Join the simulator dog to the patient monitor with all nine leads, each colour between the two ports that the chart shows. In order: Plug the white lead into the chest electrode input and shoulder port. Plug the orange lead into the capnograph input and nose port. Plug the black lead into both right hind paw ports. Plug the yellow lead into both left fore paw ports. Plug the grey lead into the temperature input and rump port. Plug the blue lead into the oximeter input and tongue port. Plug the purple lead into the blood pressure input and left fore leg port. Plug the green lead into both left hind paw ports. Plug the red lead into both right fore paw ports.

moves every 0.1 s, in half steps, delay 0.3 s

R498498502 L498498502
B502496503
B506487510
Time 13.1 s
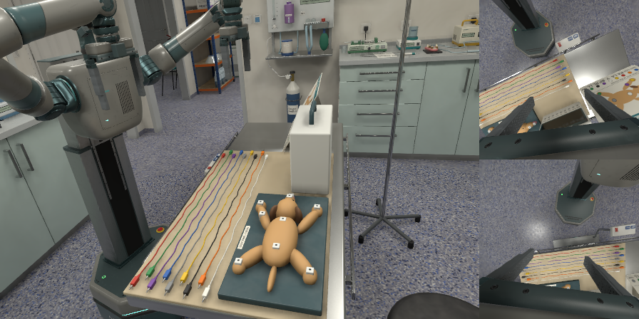C526 R409559488500600500553500585128e352508426 L495563564500600500553500585128e482510647

B512475520
B518464529
B524455536
B527449541
B529446544
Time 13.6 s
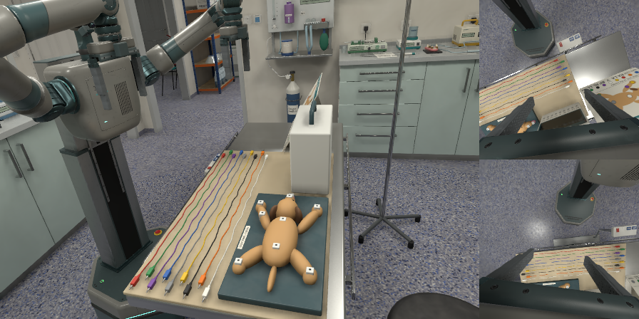C526 R412559484500600500550500587128e356508421 L494563564500600500549501587128e479510645

R497498504 B528446544
B527449542
B523455537
B518464529
B513475520
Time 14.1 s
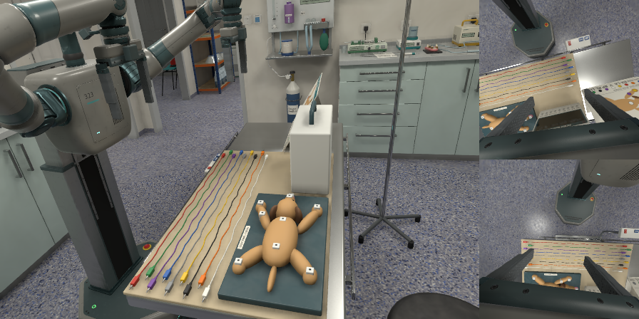C526 R424559462500600501536500593128e379508394 L494563554500600500535500594128e466510635

B507487511
hold
hold
hold
hold
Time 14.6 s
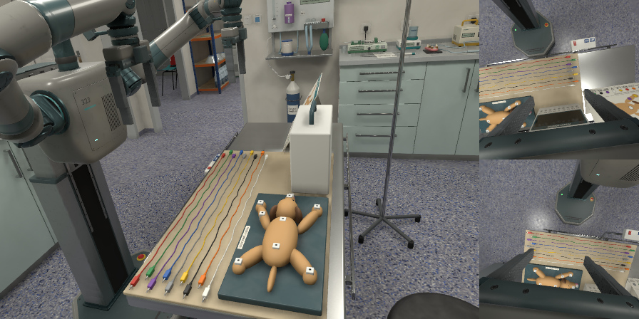C526 R432559453500600501528499596128e395508379 L494563550500600500528500596128e459510627

hold
hold
hold
hold
hold
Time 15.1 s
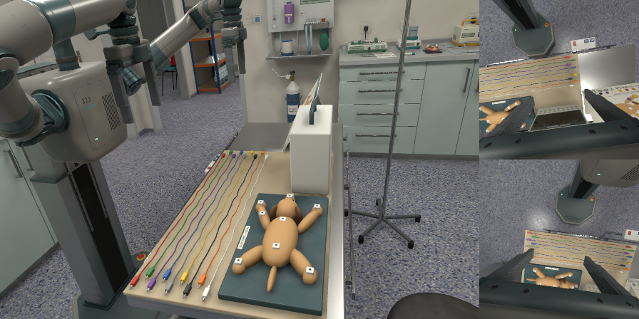C526 R432559453500600500528500596128e395508379 L494563551500600500528500596128e459510627

hold
hold
R499504504508506503460 L495506493495496503460
R500508510515512505460 L492516487488490508460
R504512515525518508460 L489526480481484515460
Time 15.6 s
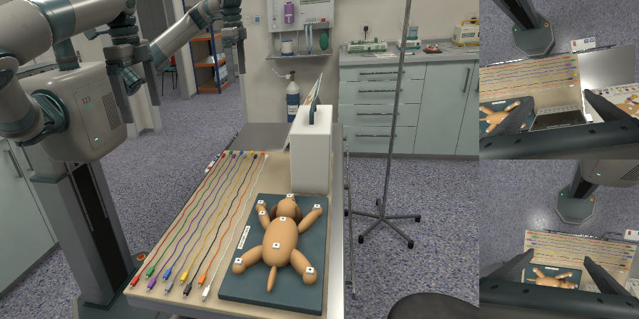C526 R432559454500600500528500596128e395508379 L494563551500600500528500596128e459510627

R507514517531522511460 L490532474477478518460
R511514520534526514460 L489536472474476520460
R512514522536526514471 L489536470474474520460
R512512522536526514500 L489534470474474520500
R513512520534526514500 L489532470474474522500
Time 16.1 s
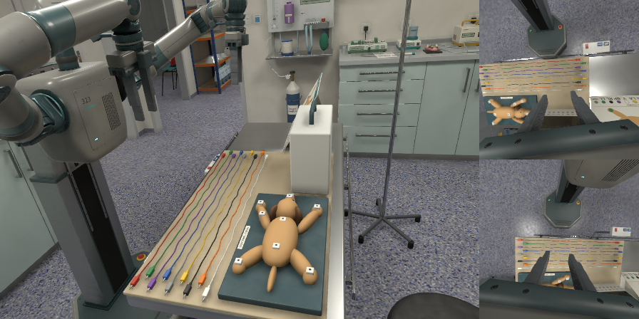C526 R433561456496599513537489592047e394513376 L493567548493599490519511598059e460514629

R515510521534528514500e484542475 L489532470476474522500e503538521
R519510519534528514500 L491532470476474522500
R521510520534528516500 L493530470478472523500
R521510518532528516500 L495528469478472525500
R523508518532530516500 L497528469478472525500
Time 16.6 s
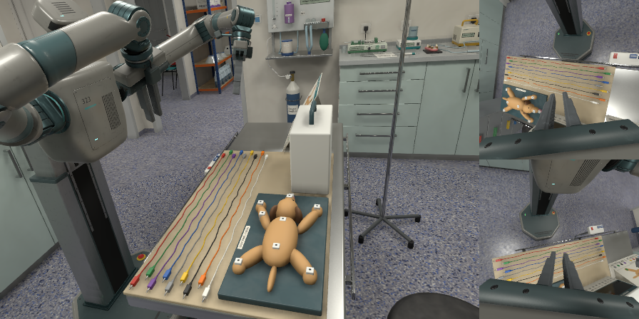C526 R437565461490589544559470575018e392524369 L491576540480592466493533594019e461524635

R528506517532530516500 L497526469478470525500
R530506515532530516500 L499526469480470523500
R532506514532530516500 L499526467480470523500
R533506512530530515500 L501526468480470523500
R534506512530532515500 L503526468480468525500e498532512
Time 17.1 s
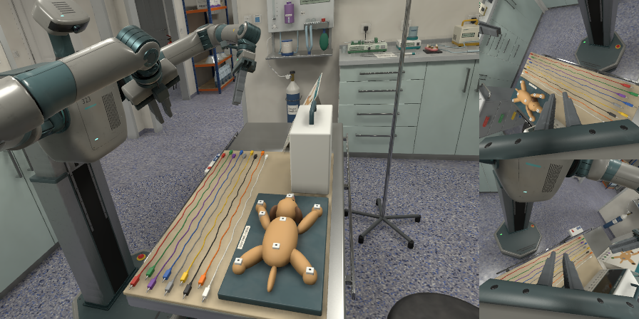C526 R443567465492574566578463551018e388534364 L490583533474580446466544583019e461533640

R539506511530532515500 L505524468482468525500e498528510
R539506511530532515500 L507524471482468525500
R543506507530532515500e487528492 L509524471483468526500
R544508505528532517500e489532492 L511524471483468526500
R548508504528534517500e493530495 L511522469484468524500
